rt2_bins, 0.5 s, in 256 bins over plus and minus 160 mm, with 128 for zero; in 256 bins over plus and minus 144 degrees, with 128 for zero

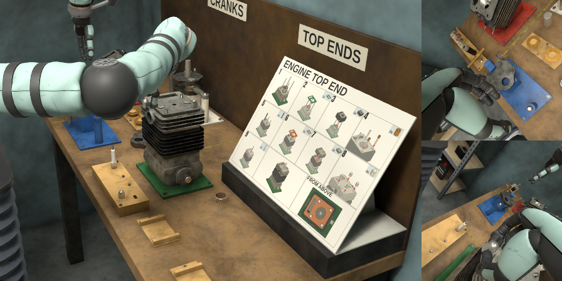R 488 -118 1017, 0 0 -100, -18 98 0, 4, tips 15 26 90, 15 49 91, 6 37 53. L 455 230 1047, -1 -42 -91, 0 -91 42, 32, tips 13 -16 105, 20 -61 105, 5 -62 105. Base. Camera 96 -1165 1477, 42 79 -44, 89 -46 2

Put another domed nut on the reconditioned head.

0 166 136 133 128 128 144 255 128 128 128 128 128 128 128 128 128 128 128 128 128 128 128 152 128 128 128 128 128 128 128 128 128 128 128 128
